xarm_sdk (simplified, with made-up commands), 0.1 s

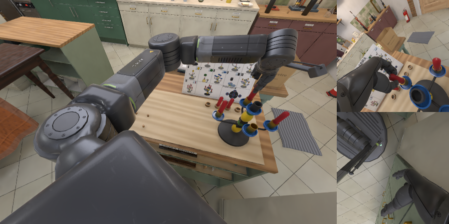R 38 -296 735, -86 -17 -48, 50 -9 -86, 96, tips 15 -12 123, 24 105 124, 6 106 125, -10 40 66, -21 39 60. L 577 54 1096, 1 -1 -100, -100 0 -1, 14, tips 16 -33 124, 24 -62 125, 7 -63 125, -10 -43 56, -22 -42 51. Base. Head 44 53. Camera 45 51 1450, 43 42 -80, 69 -72 0
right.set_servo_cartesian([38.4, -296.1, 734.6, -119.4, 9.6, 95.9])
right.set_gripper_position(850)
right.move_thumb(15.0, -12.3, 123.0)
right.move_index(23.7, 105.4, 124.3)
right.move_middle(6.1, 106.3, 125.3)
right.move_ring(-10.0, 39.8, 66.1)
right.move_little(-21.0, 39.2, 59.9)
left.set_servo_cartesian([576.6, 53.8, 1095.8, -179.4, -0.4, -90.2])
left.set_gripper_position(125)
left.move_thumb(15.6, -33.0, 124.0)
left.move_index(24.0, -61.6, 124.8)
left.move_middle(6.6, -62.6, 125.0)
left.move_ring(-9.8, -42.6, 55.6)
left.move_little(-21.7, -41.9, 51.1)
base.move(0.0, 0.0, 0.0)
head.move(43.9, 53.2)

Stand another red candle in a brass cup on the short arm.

right.set_servo_cartesian([38.4, -296.0, 734.6, -119.4, 9.7, 95.9])
right.move_thumb(14.9, -12.0, 123.1)
right.move_index(23.1, 105.6, 124.3)
right.move_middle(5.9, 106.3, 125.3)
right.move_ring(-10.0, 39.8, 65.9)
right.move_little(-21.6, 39.3, 60.5)
left.set_servo_cartesian([576.5, 53.4, 1088.8, -179.4, -0.4, -90.2])
left.set_gripper_position(0)
left.move_thumb(15.6, -41.1, 121.7)
left.move_index(23.3, -58.5, 124.0)
left.move_middle(6.3, -57.4, 123.1)
left.move_ring(-10.0, -42.1, 55.9)
left.move_little(-21.0, -41.1, 51.7)
